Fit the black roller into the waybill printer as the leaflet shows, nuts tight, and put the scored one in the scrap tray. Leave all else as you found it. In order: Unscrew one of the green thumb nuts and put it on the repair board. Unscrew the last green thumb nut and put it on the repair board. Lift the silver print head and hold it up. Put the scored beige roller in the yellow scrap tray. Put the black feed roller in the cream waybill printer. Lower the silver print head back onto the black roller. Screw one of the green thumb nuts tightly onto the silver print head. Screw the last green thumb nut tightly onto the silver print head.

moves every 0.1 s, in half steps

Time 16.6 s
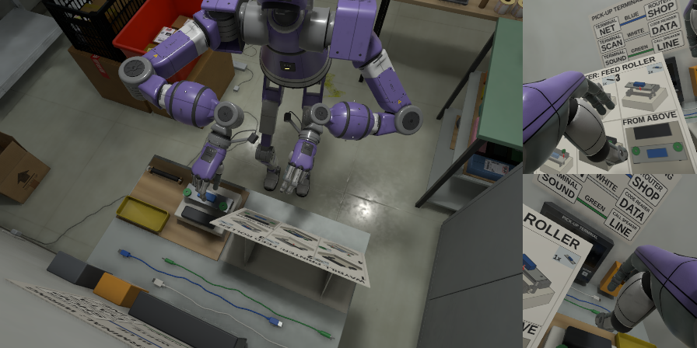C563 R449714343483592466449462423023t515520624i515573625m506544574r490540566e401676416 L500728356457574449506559580059t515491624i524416626m506416625r490460566e597725406

R516536500510532491500 L416532543491530481500e451526483
R514532499510532491500 L418532542491530481500e451520483
R516534498510532491500 L416532543493532479500
R516532498510532491500e543508465 L418532542493530479500
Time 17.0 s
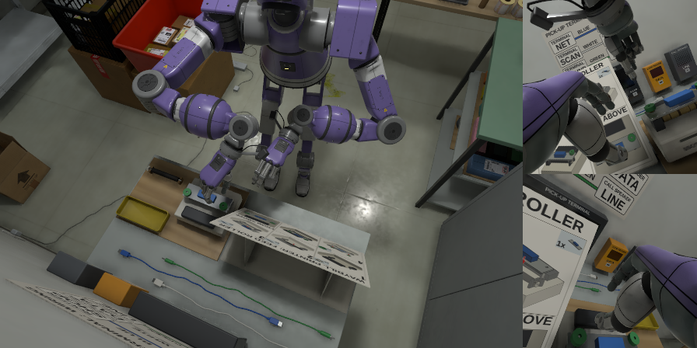C563 R452722343483596477429472435023t515520624i515573625m506544574r490540566e411680407 L481735365458578454533561572059t515491624i524416626m506416625r490460566e585730402

R514534499510532491500e542500468 L417534540493530479500
R514532499510530491500e537496473 L417534538493528479500
R514534499510530491500e541494472 L417536532495524481500
R514532499510530491500e539494474 L422538518501516485500
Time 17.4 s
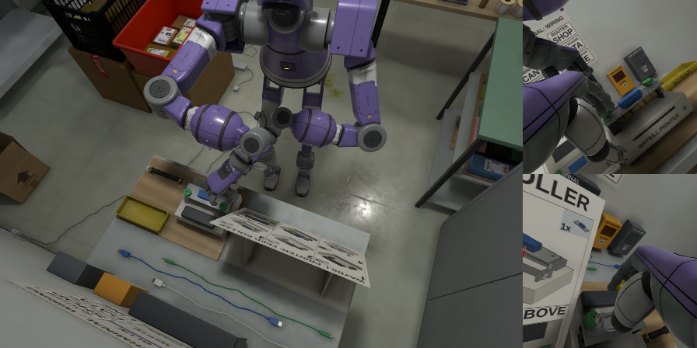C563 R455729343485598489414481452023t515520624i515573625m506544574r490540566e419680401 L463743372462582458554557561059t515491624i524416626m506416625r490460566e571733398

R512526499509526494500e534498480 L433536506504508491500
R510520500507520494500e525498486 L446530498505502495500
R506512501503512497500e515498492 L465520498
L484510500502500500500
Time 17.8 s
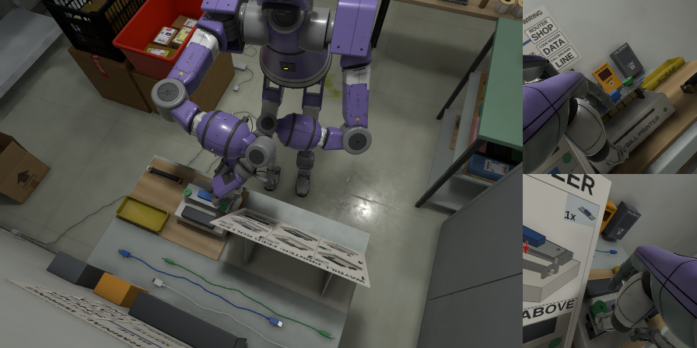C563 R457733344487599495408486463023t515520624i515573625m506544574r490540566e425679398 L453749372464585461557553562059t515491624i524416626m506416625r490460566e560734397

hold
hold
hold
R488514501502502491500t500502500i500498500e485494508 L490516500501502498500
R478528501505502485500t501510499i501491499m500500498r500500498e476492512 L480534501503502497500
